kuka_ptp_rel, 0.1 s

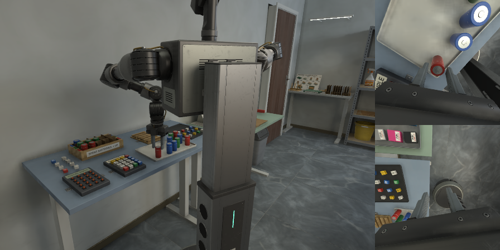R joints 111 62 -121 125 -74 1 22, 403 -400 219, 0 1 -100, -78 -63 0, 42. L joints 82 13 -120 126 -67 -25 152, 327 132 67, 0 0 -100, -74 -67 0, 42. Torso joints 872. Base. Camera -767 511 545, 85 -43 -30, -45 -89 1

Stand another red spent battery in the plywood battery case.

L: GRIP(19.8)
